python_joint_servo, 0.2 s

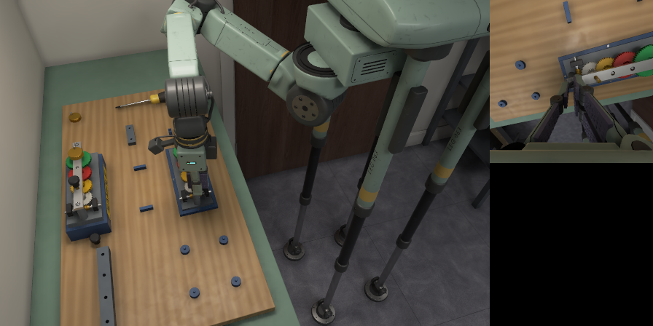R joints 54 109 -71 130 -63 91 97, 546 97 95, 0 0 -100, -30 -95 0, 8. Torso joints 620. Base. Camera 634 658 791, -22 -63 -74, -95 33 1
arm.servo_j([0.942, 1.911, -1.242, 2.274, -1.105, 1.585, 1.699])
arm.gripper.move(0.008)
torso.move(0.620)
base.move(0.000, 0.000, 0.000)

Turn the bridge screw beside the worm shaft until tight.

arm.servo_j([0.933, 1.921, -1.243, 2.265, -1.099, 1.584, 2.171])
arm.gripper.move(0.005)
torso.move(0.618)
